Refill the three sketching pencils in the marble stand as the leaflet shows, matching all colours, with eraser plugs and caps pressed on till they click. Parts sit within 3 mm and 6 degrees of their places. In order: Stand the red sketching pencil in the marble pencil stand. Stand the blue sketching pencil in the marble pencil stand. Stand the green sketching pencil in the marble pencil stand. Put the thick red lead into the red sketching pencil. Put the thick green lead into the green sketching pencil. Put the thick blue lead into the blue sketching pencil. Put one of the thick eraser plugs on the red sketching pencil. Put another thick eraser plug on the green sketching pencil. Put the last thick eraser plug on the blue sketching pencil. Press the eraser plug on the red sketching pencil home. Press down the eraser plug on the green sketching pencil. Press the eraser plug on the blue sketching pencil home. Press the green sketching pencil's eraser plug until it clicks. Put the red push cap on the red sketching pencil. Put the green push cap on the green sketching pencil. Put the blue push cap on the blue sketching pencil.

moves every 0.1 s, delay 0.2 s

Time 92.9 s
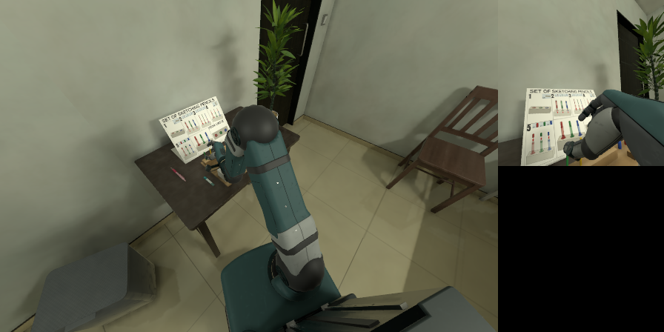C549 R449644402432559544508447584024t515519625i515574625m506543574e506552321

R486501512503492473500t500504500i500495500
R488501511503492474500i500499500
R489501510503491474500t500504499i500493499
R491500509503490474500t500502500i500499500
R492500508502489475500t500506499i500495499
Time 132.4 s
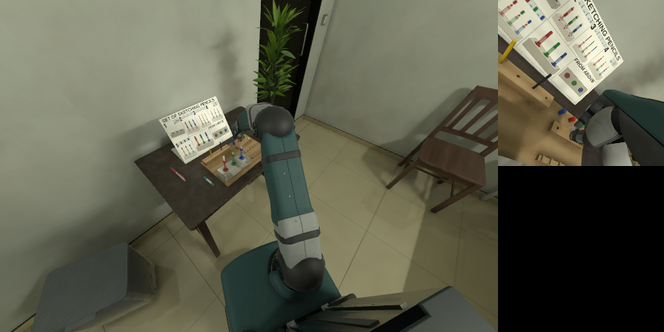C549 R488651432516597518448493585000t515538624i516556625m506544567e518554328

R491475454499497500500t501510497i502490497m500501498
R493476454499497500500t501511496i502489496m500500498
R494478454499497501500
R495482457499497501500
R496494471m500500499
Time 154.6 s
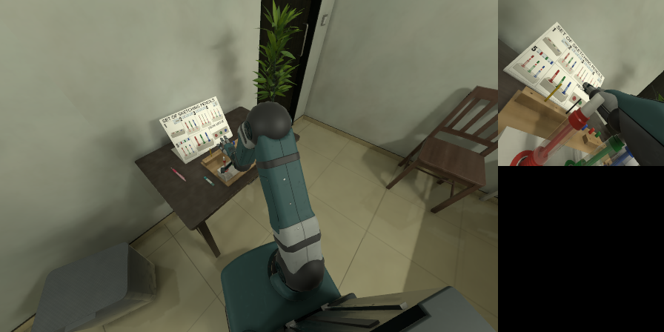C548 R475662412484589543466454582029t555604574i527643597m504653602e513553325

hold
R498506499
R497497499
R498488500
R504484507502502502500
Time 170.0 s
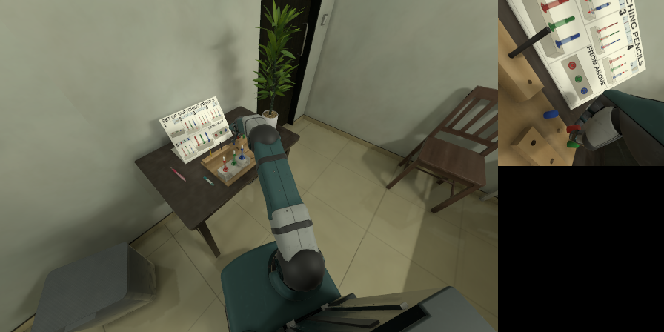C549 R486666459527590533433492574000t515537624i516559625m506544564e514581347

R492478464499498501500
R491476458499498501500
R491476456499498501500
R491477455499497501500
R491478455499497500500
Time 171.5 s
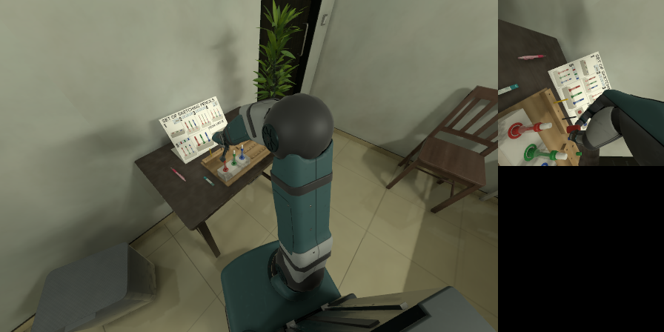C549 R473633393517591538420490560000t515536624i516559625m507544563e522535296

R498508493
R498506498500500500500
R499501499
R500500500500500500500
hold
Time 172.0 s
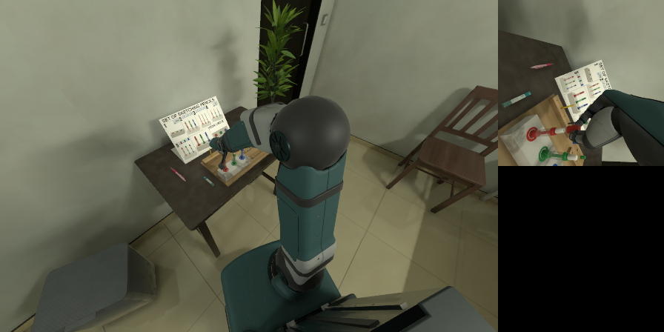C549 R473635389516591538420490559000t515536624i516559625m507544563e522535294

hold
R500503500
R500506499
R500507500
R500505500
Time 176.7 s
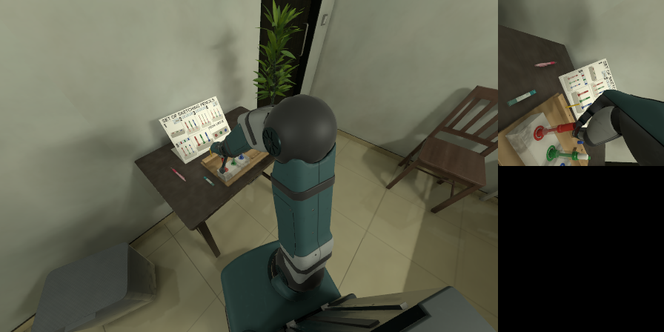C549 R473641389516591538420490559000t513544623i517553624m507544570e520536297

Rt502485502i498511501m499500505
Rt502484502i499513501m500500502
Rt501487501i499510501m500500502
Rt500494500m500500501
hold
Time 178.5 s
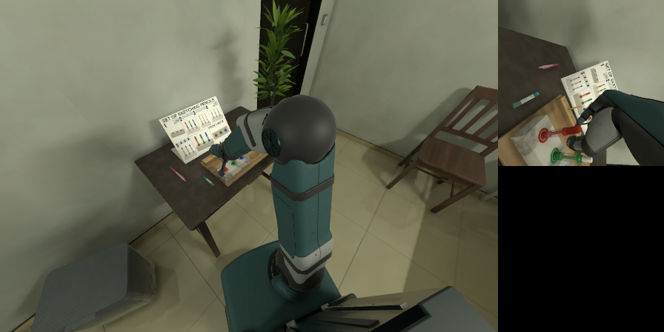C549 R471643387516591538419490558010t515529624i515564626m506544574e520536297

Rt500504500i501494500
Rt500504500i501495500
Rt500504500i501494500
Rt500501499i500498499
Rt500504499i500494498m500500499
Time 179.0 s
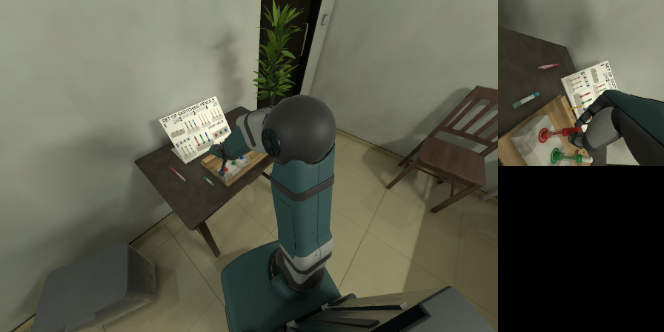C549 R471643387516591538419490558003t515533625i516559626m506544574e520536297

Rt501509497i501491496m500500497
Rt501511497i502490497
R501500501m500500497
R502500504m500500497
R502498505500501500500i501490496m500500497
R501496504m500500497
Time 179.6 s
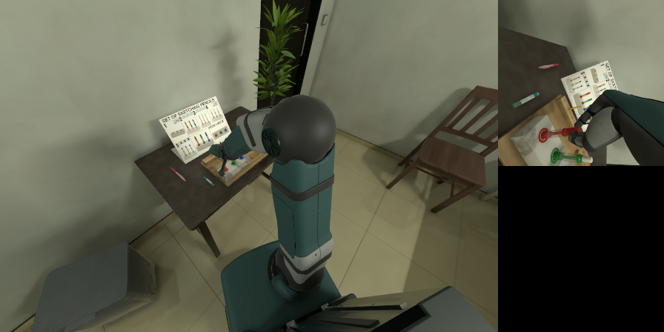C549 R472643387516591538419490558001t515534624i516557626m506544570e520536297

R501496503
Rm500500497
hold
R500499500
Rm500500497
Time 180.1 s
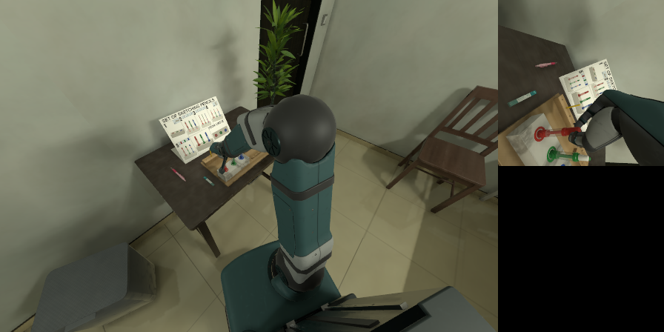C549 R472642389516591538420490558001t515534624i516557625m506544566e520536297

R500501500
R499504500
R499505500
R499503500
hold
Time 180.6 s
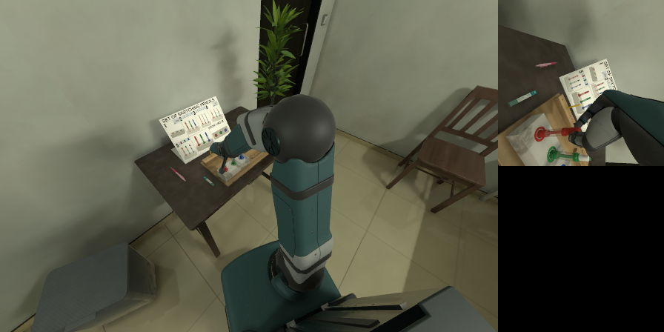C549 R472643389516591538419490558002t515534624i516557625m507544563e520536298

hold
Rt501508498i501493498m500501500
Rt500503499i500498499m500501500
Rt500499500i500501500m500499500
Rt500496500i500503500m500499500
Rt500495500i499504500
Rt500493500i499509500m500501504
Rt500496500i499507500m500499504
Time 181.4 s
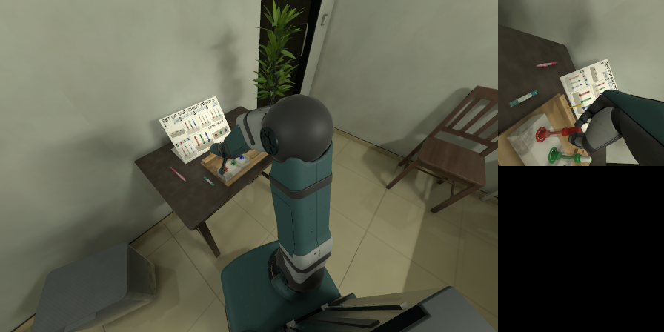C549 R472643389516591538419490558005t515531624i516559625m507544563e520536298

Rm500499508
Ri500501500
Rm500500505
R500498500
R500490500m500500502
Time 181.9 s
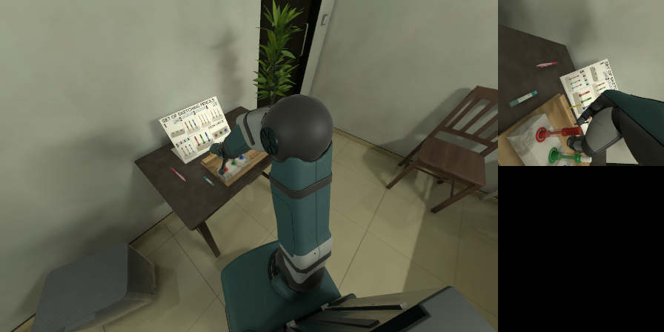C549 R472643389516591538419490558013t515527624i515567625m507543571e520536298

R500482504m499501502
R500485519501501500500
R500494537501503500500
R501504548500504499500
R503508551500504499500
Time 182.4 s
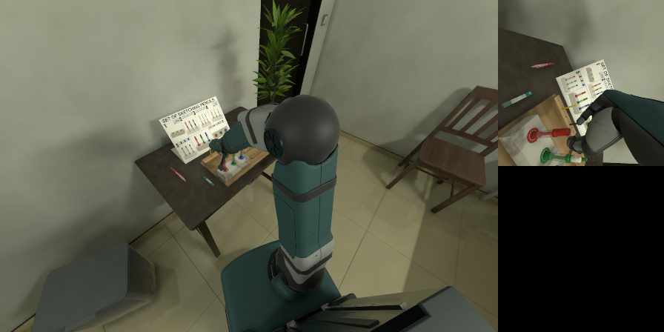C548 R472637394517591539420489559014t515526624i515567625m506544574e519537300

R506511551501505500500
R508514551501505500500
R510516551501505500500
R512516550501505500500
R514517549501504500500
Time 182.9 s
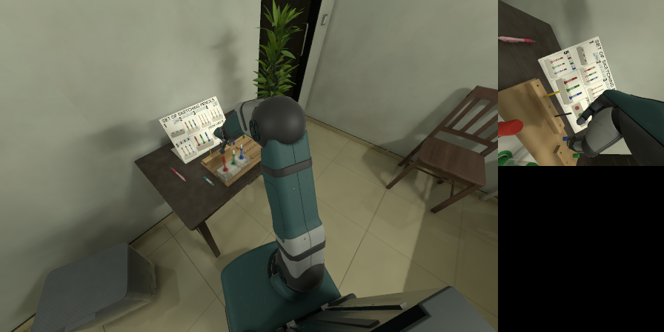C549 R475644423521591536426491567014t515527624i515567625m506544574e515548319

R516517549501504499500
R517518548501504500500
R518519547501505500500
R520520546501505500500
R521520545500504499500
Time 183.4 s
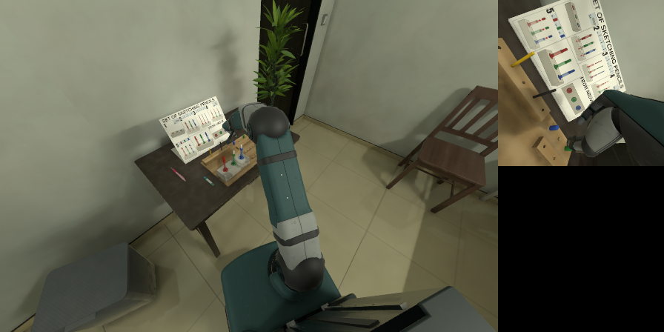C549 R482652446524591535431491572014t515527624i515567625m506544574e514565337

R523520543500504499500
R522520538501504499500
R515519525
R507517511
R503510503
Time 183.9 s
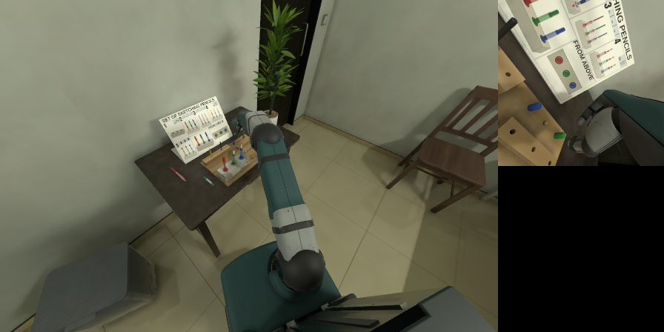C549 R493662467528591532437493577014t515527624i515567625m506544574e517587350

R502504501500500500500
hold
hold
R499508500
R499516500
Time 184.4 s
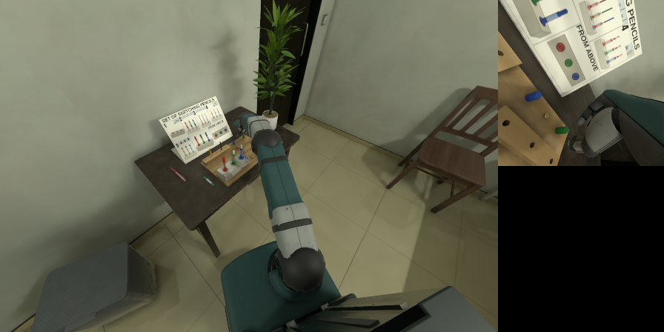C549 R494666469529590532437493577014t515527624i515567625m506544574e517589351

R500519500
R500514500
R500507500
hold
hold
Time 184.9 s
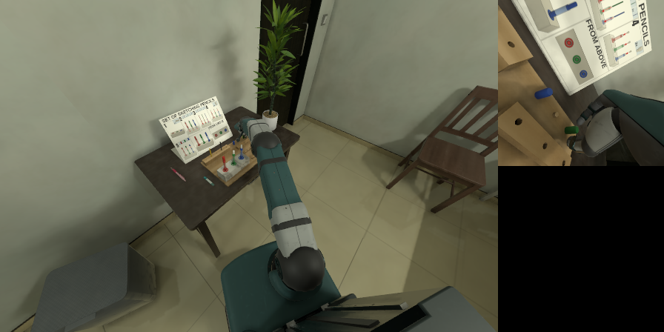C549 R494673469528590532437493577014t515527624i515567625m506544574e517593352

hold
Rt500505500i500495500
hold
Ri500495500
Rt500504500i500495500
Rt500504500i500495500
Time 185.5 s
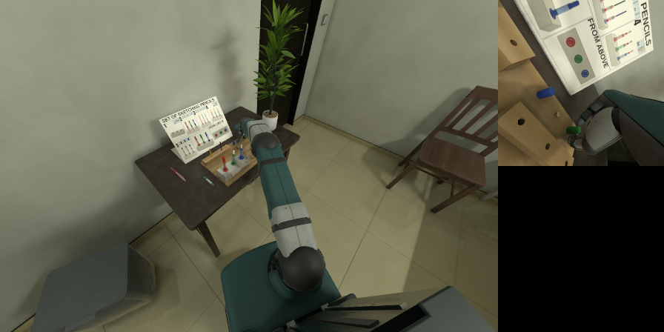C549 R494673469528590532437493577007t515531624i515562626m506544574e517593352

Rt500504500i501494500
Rt500504500i501494500
Rt501502499i501496499
Rt501507498i501493497m500500498
Rt501510497i501491496m501500497
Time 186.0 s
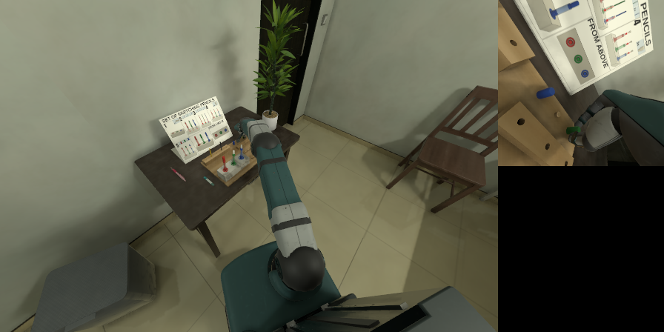C549 R494673469528590532437493577002t515533625i516558626m506544574e517593352

R500498499t501510497
R500494499t501511497i502490497m500500497
R500488500m500500497
R500484500m500500497
R500486501
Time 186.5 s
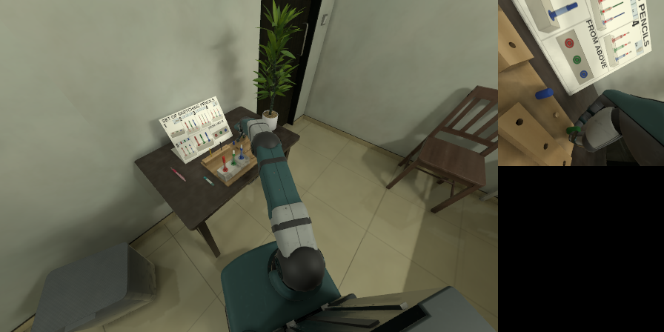C549 R494670469528590532437493577001t515535624i516557626m506544570e517591352

R500493500t501510497m500500497
hold
hold
Rm500500497
R499496494
R496489483500499500500
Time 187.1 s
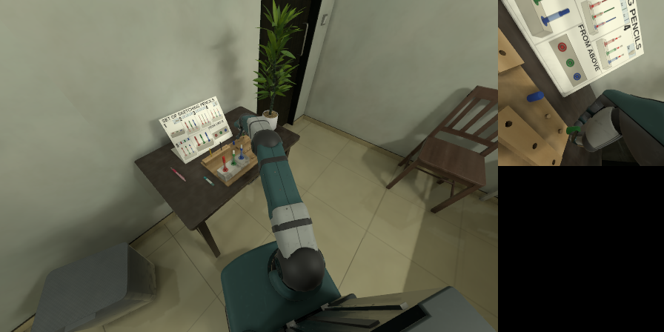C549 R494667469528590532437493577001t515535624i517557626m507544566e517589351

R493481471500498500500t502511497m500501498
R491477460499497500500
R490475454499497500500
R491474452499497500500
R492474452499497500500
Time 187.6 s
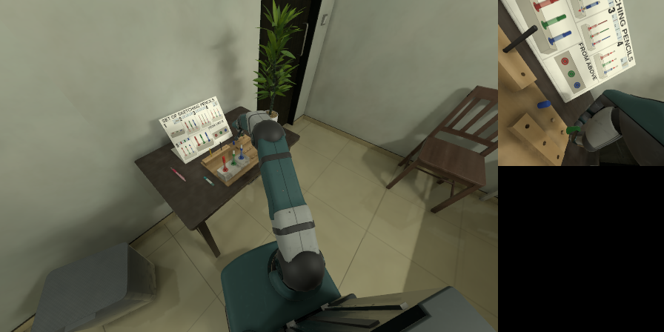C549 R490659455527590533434493575001t515535624i517557626m507545563e516569341

R492475451499497500500
R492475451499496499500
R494475451499496499500
R494476451498496500500
R495476451499496500500
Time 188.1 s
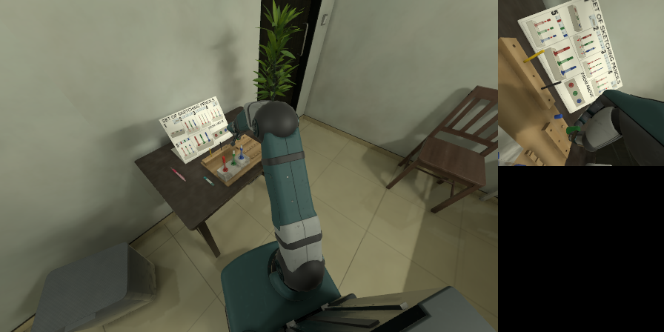C549 R486646430525590535430492571001t516535624i517557626m507545563e518549321

R496476451499496499500
R497478452499496499500
R498486462499497499500
R498500478499498499500
R499507491
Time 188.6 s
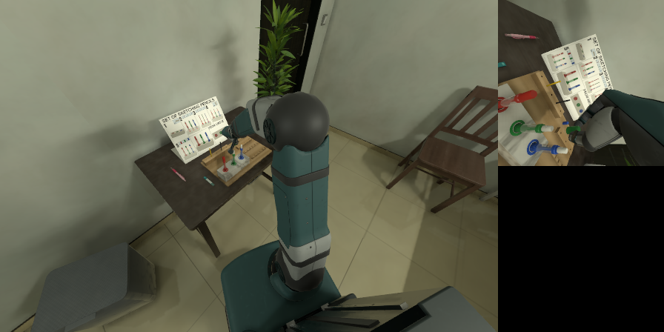C549 R484634405523590537425493565001t516535624i517557626m507545563e523537300

R499506497
hold
R499500500500500500500
hold
R499501500
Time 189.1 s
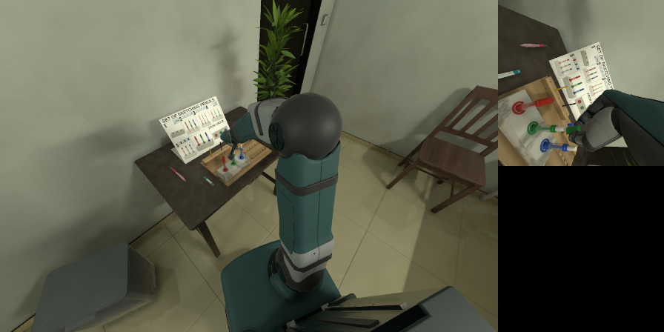C549 R484635401523590536424494564001t516535624i517557626m507545563e523536300

R499504498
R498506498500499500500
R499505500
R499504502500500500500
R500504502
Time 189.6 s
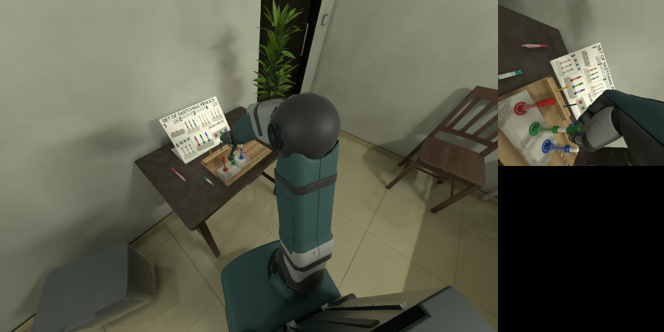C549 R483637400523590537423494564001t516535624i517557626m507545563e522537300

R500504500
R499504499
R498503498
R497503498500499500500
R497502498
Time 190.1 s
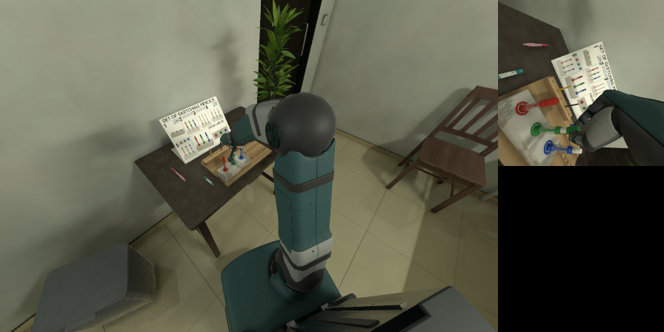C549 R483639400523590536423494564001t516535624i517557626m507545563e522537302

hold
hold
hold
R500504500t503516494i502484493m500500501
R500508500t503521492i503479491
R500509500
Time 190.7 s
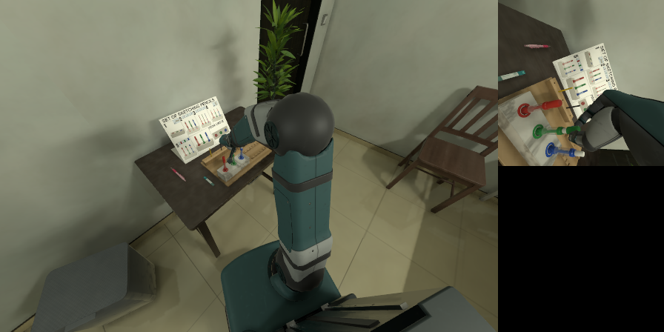C549 R482640400523590537423494563001t516535624i516557626m507545563e521538302

R500507500t503522492i503478491m500500499
R500507499i500478490
R500507499
R500506500
R501505500t507522491
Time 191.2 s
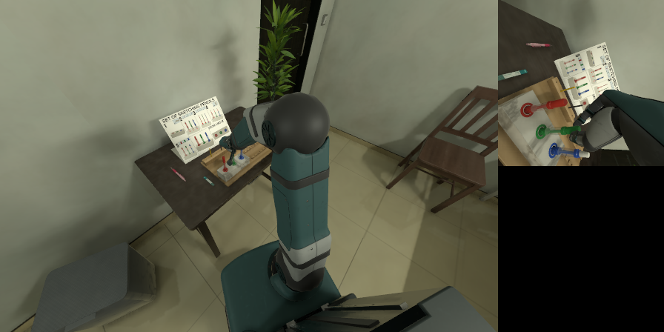C548 R482643400523590537423493563000t514536624i518557626m507545563e520538304

R501505500
hold
hold
R501502500
R501498500
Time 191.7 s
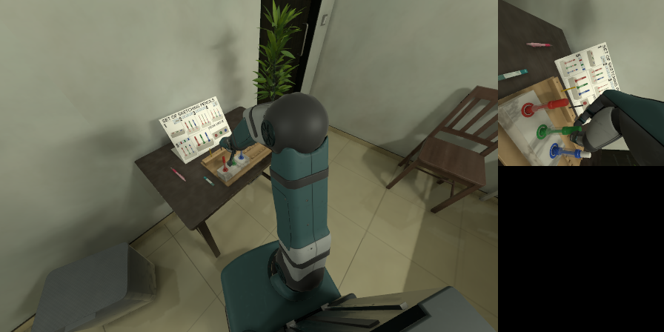C548 R482643400522590537423493563000t514536624i518557626m507545562e520538304

R501496500
R500495500
R500495500
hold
hold
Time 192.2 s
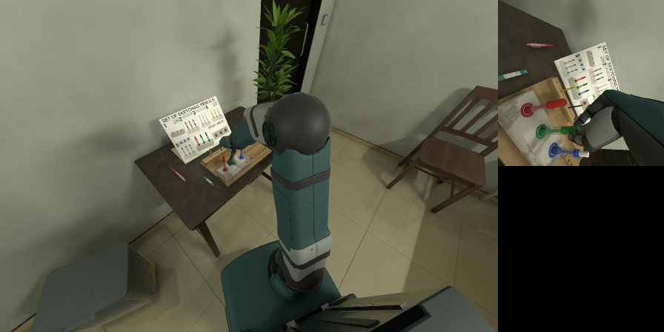C549 R482642400523590537423494563001t517535624i518557626m507545562e521538303

hold
R501503500
R501505500
R501504500
hold
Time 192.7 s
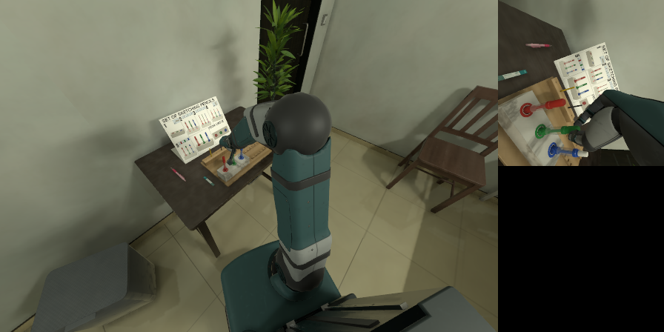C549 R482642400523590537423494563001t517535624i518557626m507545562e521538303

hold
hold
Rt504517494i501484493
Rt501506498i500494498
Rt500499500i501501500
Rt499497500i501503500
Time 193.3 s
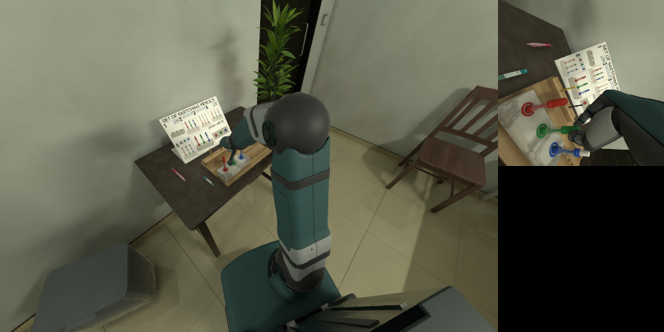C549 R482643400523590537423494563001t517535624i517557626m507545562e521538303

Rt500495500i501504500
Rt499491500i499509500m500499505
Rt499494500i498507500m500498507
Rt499497500m500499508
Rt499500500i498501500m500500506
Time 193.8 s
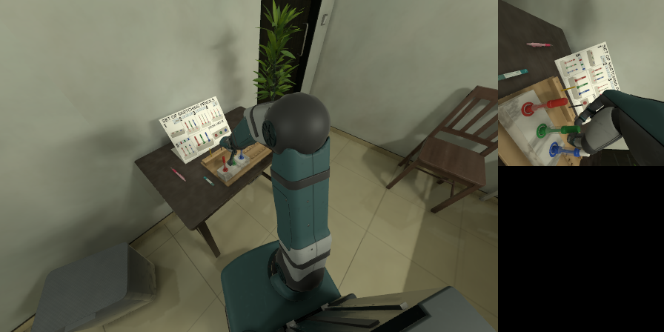C549 R482643400523590537423494563013t516527624i517566626m507544567e521538303

Rm500500505
R500499500m500500502
R500491500m500500502
R500483502
R499485515500501500500
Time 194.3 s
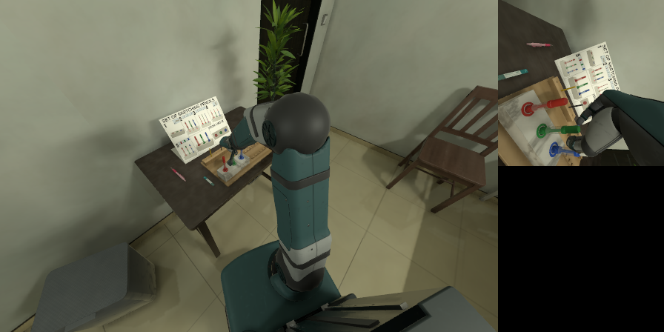C549 R482641400523590537423494563014t515526624i515567626m507543573e521538302

R498493530500502500500
R497505542499503500500
R497513545500503501500
R497518546500503501500
R497521546500503500500
